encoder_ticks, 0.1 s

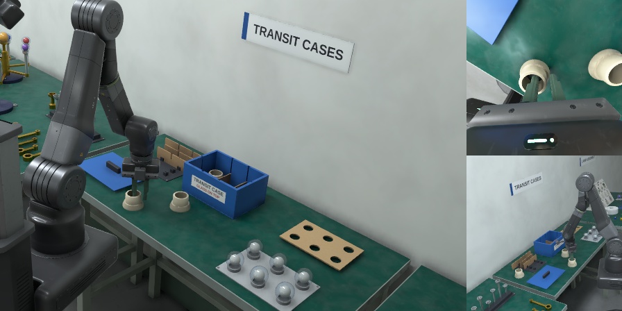R joints 1 31 120 0 29 -28, 367 -70 840, 0 0 -100, 45 -89 0, 22. Torso joints 428. Base. Camera -908 -827 1729, 84 31 -44, 39 -91 11
2059,2400,3417,2048,2375,1732,22,428,0,0,2048

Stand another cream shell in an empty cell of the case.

2061,2400,3416,2048,2377,1730,7,428,0,0,2048
